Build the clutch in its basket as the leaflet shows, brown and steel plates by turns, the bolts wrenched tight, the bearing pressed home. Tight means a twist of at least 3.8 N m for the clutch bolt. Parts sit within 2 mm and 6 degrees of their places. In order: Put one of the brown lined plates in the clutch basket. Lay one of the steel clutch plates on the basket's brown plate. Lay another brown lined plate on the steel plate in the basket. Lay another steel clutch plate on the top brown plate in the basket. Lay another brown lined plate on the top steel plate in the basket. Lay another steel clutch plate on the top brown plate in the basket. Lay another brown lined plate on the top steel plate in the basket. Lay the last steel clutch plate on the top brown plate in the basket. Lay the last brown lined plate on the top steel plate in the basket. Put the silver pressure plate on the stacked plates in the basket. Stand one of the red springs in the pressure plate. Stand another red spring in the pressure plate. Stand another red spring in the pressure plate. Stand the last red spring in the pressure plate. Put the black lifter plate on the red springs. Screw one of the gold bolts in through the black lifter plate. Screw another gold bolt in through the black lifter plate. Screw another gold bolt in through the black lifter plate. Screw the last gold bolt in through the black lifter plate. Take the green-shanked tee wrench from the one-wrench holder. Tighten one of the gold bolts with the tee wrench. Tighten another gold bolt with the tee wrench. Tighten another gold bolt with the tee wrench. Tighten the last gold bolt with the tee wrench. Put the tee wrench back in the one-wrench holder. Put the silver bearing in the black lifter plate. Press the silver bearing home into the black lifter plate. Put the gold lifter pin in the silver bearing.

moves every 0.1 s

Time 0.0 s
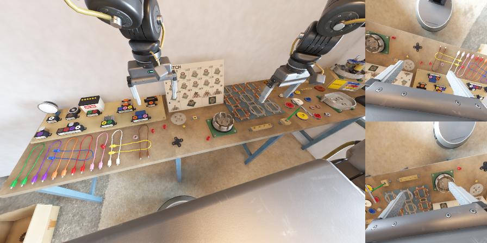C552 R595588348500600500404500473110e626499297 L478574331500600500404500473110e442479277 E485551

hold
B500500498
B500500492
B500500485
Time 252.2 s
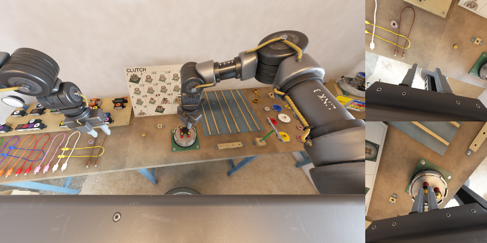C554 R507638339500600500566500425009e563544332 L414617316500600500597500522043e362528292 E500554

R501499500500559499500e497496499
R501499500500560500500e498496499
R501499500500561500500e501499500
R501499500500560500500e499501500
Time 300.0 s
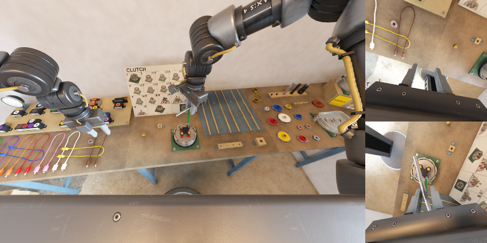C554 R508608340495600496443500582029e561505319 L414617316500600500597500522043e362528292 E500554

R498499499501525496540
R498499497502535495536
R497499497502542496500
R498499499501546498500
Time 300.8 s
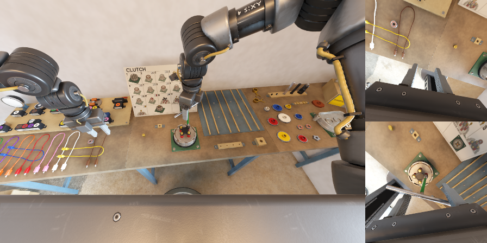C554 R507608339500600500547500588080e560509321 L414617316500600500597500522043e362528292 E500554

R499500500500531500500
R500500500500531500500
R500500499500532500500
R500500499500535500500
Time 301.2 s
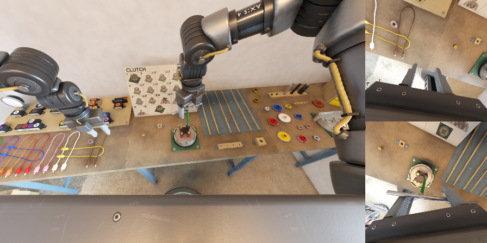C555 R507608339500600500577500563080e562511322 L414617316500600500597500522043e362528292 E500554

R500500499500537500500e501504502
R499500500501530499500
hold
hold
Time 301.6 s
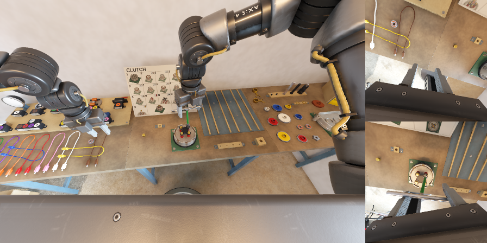C554 R507608338501600499588499548080e561512323 L414617316500600500597500522043e362528292 E500554

R500500504
R500500504501515502500
R500500504501495502500
R500500503501472502470
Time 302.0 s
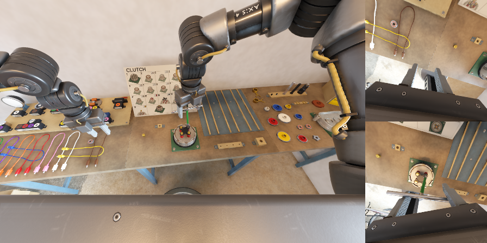C554 R507608338501600499581500558080e561511322 L414617316500600500597500522043e362528292 E500554

R500500502501459501500
R499500501500451501460
R500500500500446500462e494488493
R500499499500446500464
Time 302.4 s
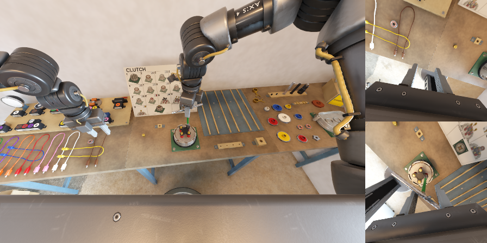C554 R507608339500600500521500598037e559507320 L414617316500600500597500522043e362528292 E500554

R500499499500455500500
R500500500500467500477
R500500500500483500500 L500500500
R501500500
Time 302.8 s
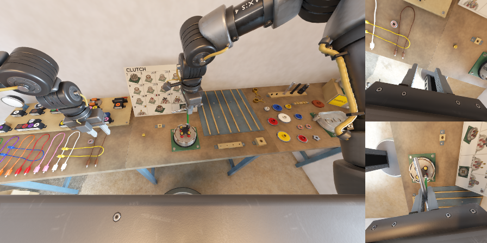C554 R507608339500600500471500596008e558505319 L414617316500600500597500522043e362528292 E500554

hold
hold
R501497500
R500494500500500500500
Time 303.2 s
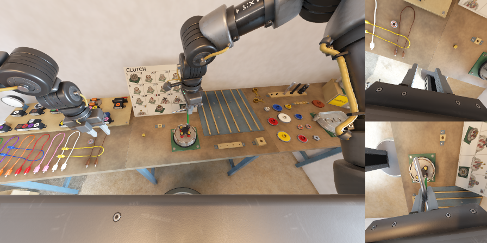C554 R507607339500600500471500596008e558504318 L414617316500600500597500522043e362528292 E500554

R500491500
R500491500
R500494500
hold
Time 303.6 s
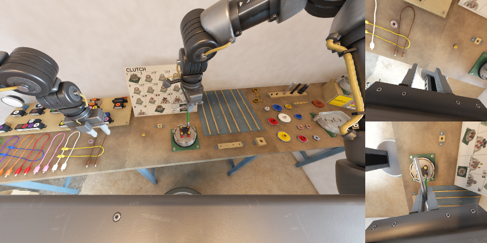C554 R507604339500600500471500596008e558503317 L414617316500600500597500522043e362528292 E500554

R500499500
hold
R501498499
R503491499500501500500
R507485498501503500500
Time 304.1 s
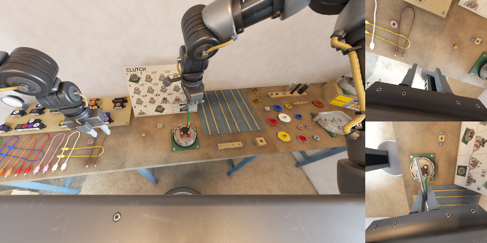C554 R508602339500600500472500596008e559502317 L414617316500600500597500522043e362528292 E500554

R520488496502510500500
R535496494502517501500
R548504492502522502500e545498497
R555509492503525501500e549500495
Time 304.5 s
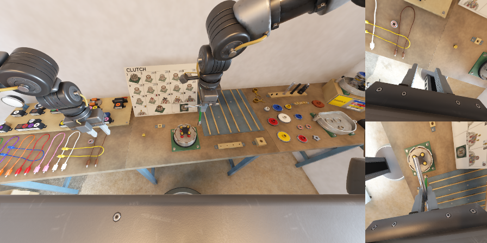C554 R524601336499600504498496600008e573499315 L414617316500600500597500522043e362528292 E500554

R557511491503527501500e551504493
R557511490503528502500e554507490
R557510490503528502500e559515490
R556510490503527502500e560520487
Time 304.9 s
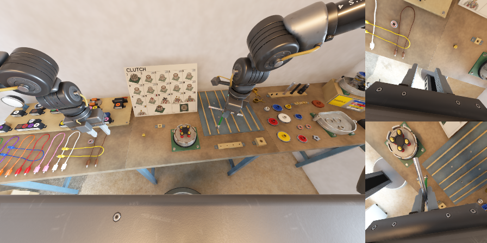C554 R549606332499600509539492592008e597503311 L414617316500600500597500522043e362528292 E500554

R556511490502526503500e561526483
R557512490502527503500e561527477
R557511490503527503500e560532472
R556511490503527503500e557532466
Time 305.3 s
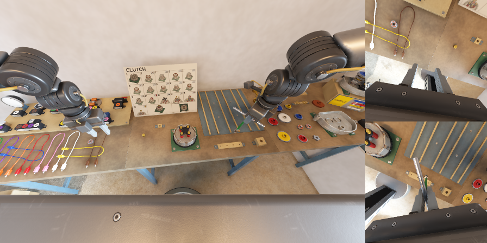C554 R573611328498599514572492568008e623515302 L413617316500600500597500522043e362528292 E500554

R556511491503527504500e553528459
R556510491503526504500e547526454
R557510490503527505500e543527448
R555511490503526505500
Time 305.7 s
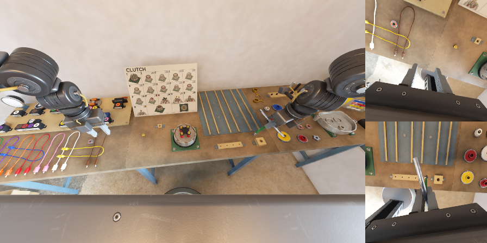C554 R597616324497598519594496534008e645528281 L413617316500600500597500522043e362528292 E500554

R548515492502523504500
R538519494502518503500
R522521497501510502500e512524479
R508518499501504501500e505517492
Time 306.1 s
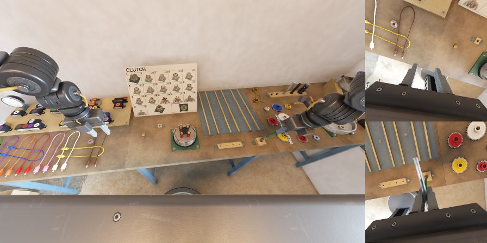C554 R611624322497598521599500513008e654540266 L413617316500600500597500522043e361528292 E500554

R501510500
hold
hold
hold
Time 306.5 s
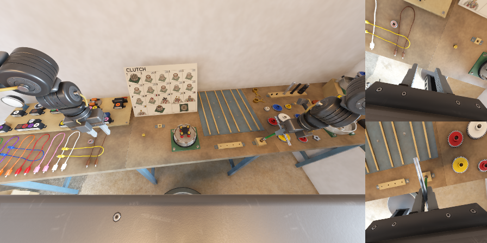C554 R611626322497598522599500512008e655542266 L414617316500600500597500522043e362528292 E500554

hold
hold
R499499501
hold
hold
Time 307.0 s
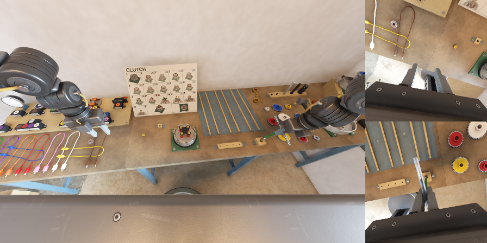C554 R611626322497598522599500512008e655542266 L414617316500600500597500522043e362528292 E500554

hold
R500502500
R500505500
R499506500e499506503
R499505499e499505502
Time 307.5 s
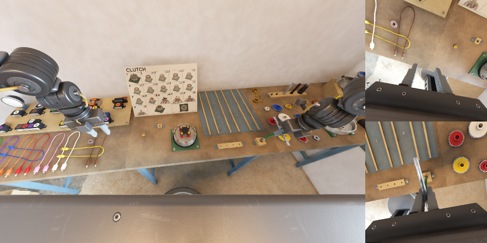C554 R611628322497598522599500512008e655543267 L414617316500600500597500522043e362528292 E500554

R500502495e500505498
R501502493499500500500
R500501500493500499500
R499500508488500499500
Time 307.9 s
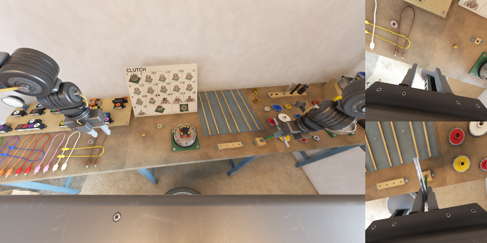C554 R611629321498598520599500512008e654544268 L413617316500600500597500522043e361528292 E500554

R498500513487500498500
R497501513490500498500
R498500508495500499500
hold
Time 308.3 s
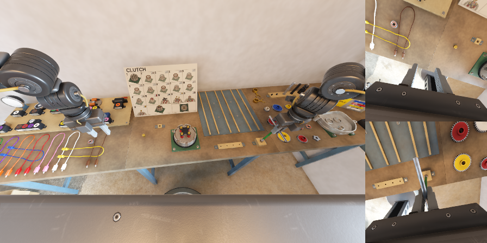C555 R611629325500600504599499512008e648539281 L414617316500600500597500522043e362528292 E500554

hold
hold
R500503501 L490505503
R500506502 L478511507
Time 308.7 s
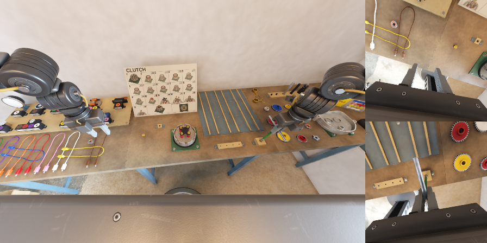C554 R610630326500600504599500512008e648540281 L412618316500600500597500522043e360529291 E500554

R499508501 L464520510
R499508501500500500522 L453526513
L447529514
R500500500 L445529515e486518480
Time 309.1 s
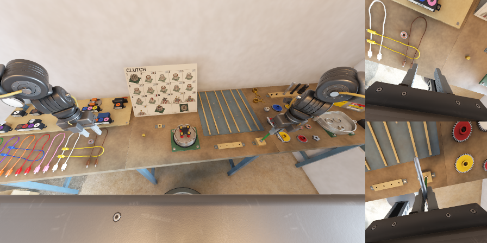C554 R611633326500600504599500512009e648541281 L394628321500600500597500522043e353538282 E500554

R500490500 L445530515e491515486
R500480499 L449530515e493516490
R499468499 L458535512e496522496
R495461497 L469538509e499522501
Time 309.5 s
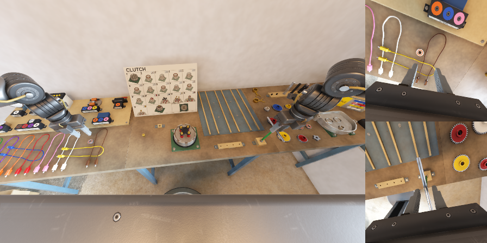C554 R610624326499600505599500512030e648538279 L373641327500600499597500522043e350545278 E500554

R482466492499500500500e493477503 L483534505e501520502
R468478487498500500500e486472513 L494526502e501517503
R457493482497500499500e482476523 L499515501e500510501
R453505479497500500500e478488529
